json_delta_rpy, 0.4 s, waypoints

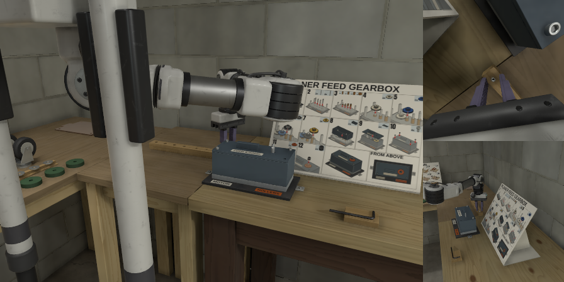R 718 -71 48, 0 0 -100, -90 43 0, 26. Base. Camera -237 -459 399, 86 41 -31, 42 -91 -1

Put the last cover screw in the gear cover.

{"arm": {"position": {"x": -0.1, "y": 0.0, "z": -5.8}, "rotation": {"roll": 0.2, "pitch": -0.3, "yaw": 0.0}}, "base": {"forward": 0.1, "left": 0.0, "turn_left": 0.0}}
